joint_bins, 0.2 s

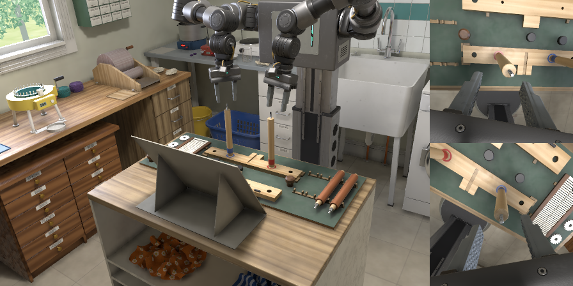R joints 106 14 -99 99 -82 14 -51, 511 -95 278, 0 0 -100, 72 -69 0, 52. L joints 123 16 -124 116 -51 9 -2, 499 113 280, 16 -10 -98, -16 -99 7, 52. Torso joints 881. Base. Camera 1664 754 826, -69 -56 -46, -59 80 -8

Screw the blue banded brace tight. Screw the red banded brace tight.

128 128 128 128 128 128 128 121 124 114 128 102 120 158 127 120 128 128 128 128
